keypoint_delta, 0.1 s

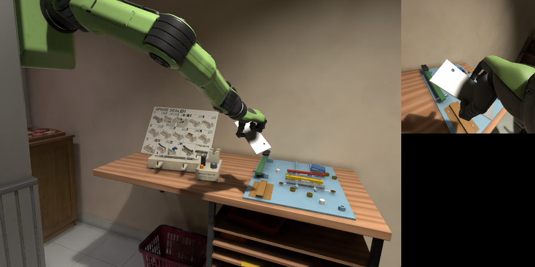R 196 175 905, 15 86 49, 92 -30 24, 33, tips 16 14 111, 15 79 112, 6 45 63, -10 43 56. Base. Camera 1235, 1 20 98, 100 -4 0

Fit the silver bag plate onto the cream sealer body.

R478515511525492509500503489t500511497i501491498m500500500r500500500
